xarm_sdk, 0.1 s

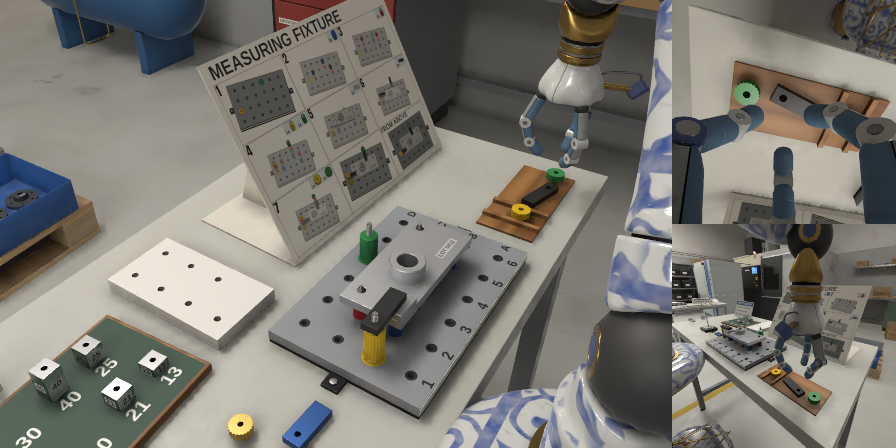R 280 -474 85, 0 1 -100, 28 96 1, 39, tips 0 -27 146, 24 13 147, -24 13 146. Base. Camera 85 442 593, 45 -67 -60, -83 -55 -1
arm.set_servo_cartesian([280.2, -474.3, 85.0, 179.3, -0.1, 163.8])
arm.set_gripper_position(231)
arm.move_thumb(0.0, -27.3, 146.3)
arm.move_index(23.8, 13.5, 146.5)
arm.move_middle(-24.0, 13.1, 146.1)
base.move(0.0, 0.0, 0.0)

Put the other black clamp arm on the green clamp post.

arm.set_servo_cartesian([279.7, -471.6, 81.8, 179.8, -0.2, 149.8])
arm.set_gripper_position(258)
arm.move_thumb(0.0, -29.3, 146.3)
arm.move_index(25.8, 14.5, 146.5)
arm.move_middle(-26.0, 15.1, 146.1)
base.move(-0.1, 0.0, 0.0)
